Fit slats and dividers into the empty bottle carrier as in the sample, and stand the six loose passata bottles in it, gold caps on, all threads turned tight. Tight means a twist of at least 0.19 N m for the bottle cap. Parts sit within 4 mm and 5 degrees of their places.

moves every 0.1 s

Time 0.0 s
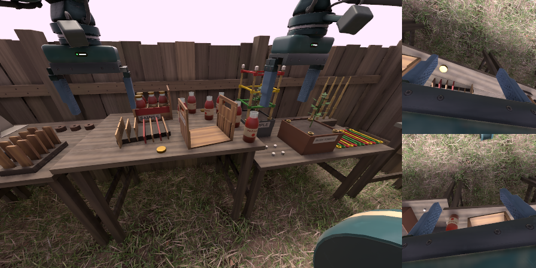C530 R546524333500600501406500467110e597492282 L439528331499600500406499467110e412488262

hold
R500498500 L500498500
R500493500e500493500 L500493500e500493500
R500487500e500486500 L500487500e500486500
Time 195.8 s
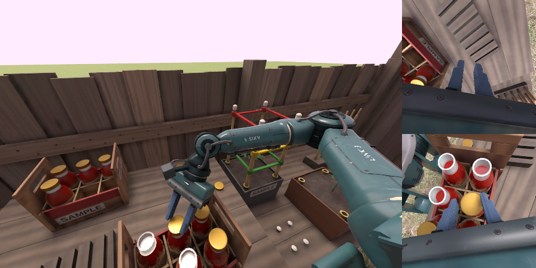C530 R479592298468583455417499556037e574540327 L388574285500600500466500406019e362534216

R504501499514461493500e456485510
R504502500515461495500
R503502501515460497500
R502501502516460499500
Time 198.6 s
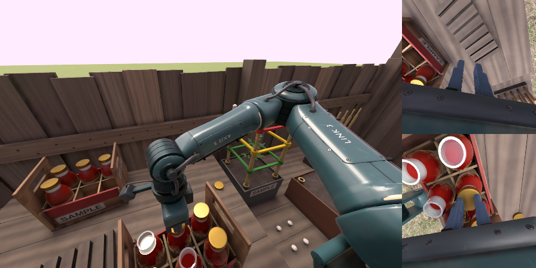C530 R479594300499600501475499597020e546524329 L388573286500600500466500406019e362534217

R501514500500560500500e497500500
R501515500500560500500e496500500
R501515500499559500500e497500500
R501516500499559500500e496500500
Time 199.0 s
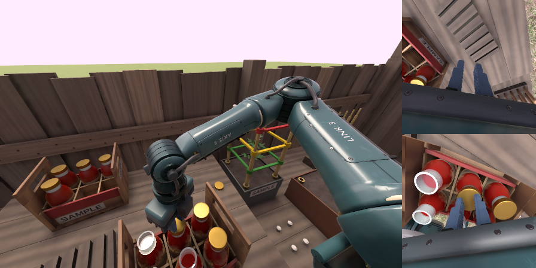C530 R479595300499600501557500582020e546521329 L388573286500600500466500406019e362534217

R501517500499560499500e494500500
R501517500499560499500
R501517500499560500500
R501518500500559500500
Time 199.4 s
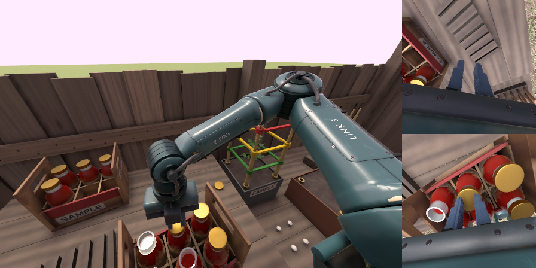C530 R479595300499600501600501509020e546519328 L388573286500600500466500406019e362534217

R501518500499560499500e493498499
R501518500499558499500
R501517500499550500500
R501517500499539500500
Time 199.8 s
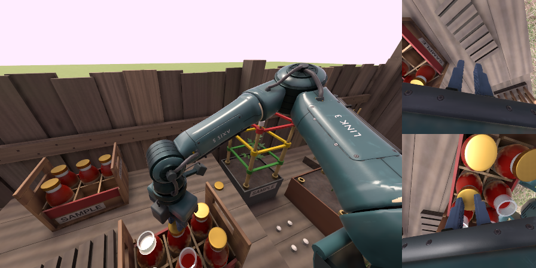C530 R479595300499600501578501437020e545515326 L388573286500600500466500406019e362534217

R501517500499523500500
hold
hold
hold
R502506501
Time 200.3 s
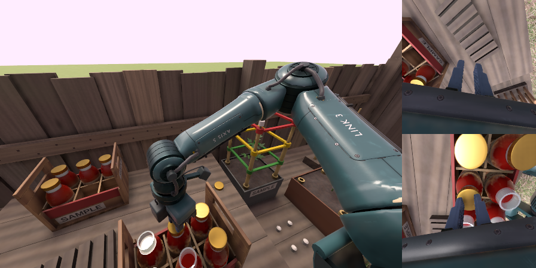C530 R479595300499600501570502429020e545514326 L388573286500600500466500406019e362534217

R501495504500501498504
R499488518503496497500
R496484533506490496506
R495490546508485494500
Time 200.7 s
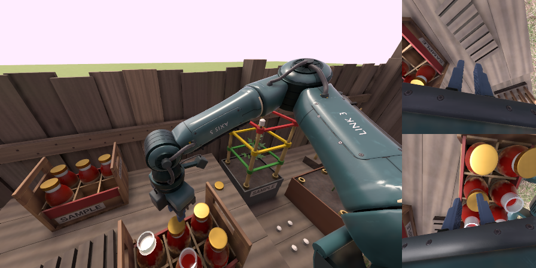C530 R479591307503600505575501433030e545513325 L388573286500600500466500406019e362534216

R494497555509482493506
R493500559510481493500
R493500559511481494507
R492500558512480495500e491500499
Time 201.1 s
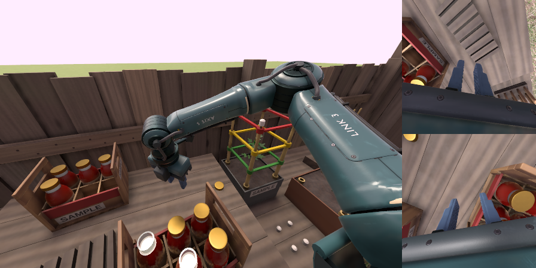C530 R476590331509597521590501456043e542514325 L389573286500600500466500406019e363534216

R492500558513480495506
R491499559513480497500
R490500558512481498506
R490499559513481499500
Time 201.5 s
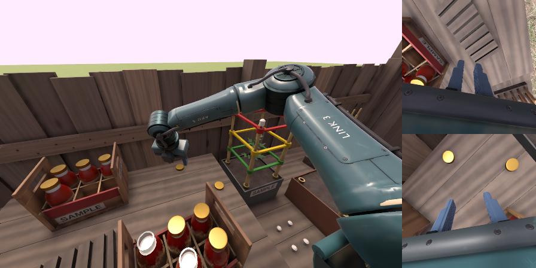C530 R472589356506592540599500484055e540516326 L388573285500600500466500406019e363534216

R489499559513480500506
R489500558513480501500
R489503557513481502507e501512504
R489513552512482502500
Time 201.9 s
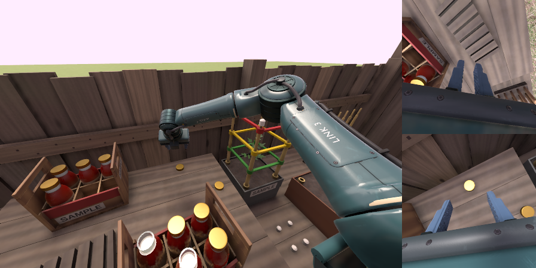C530 R468589381492583556599501513068e540521328 L388573286500600500466500406019e362534216

R490525546511484502500
R492540534508487503500
R494548523505491503500
R496552512503495502500
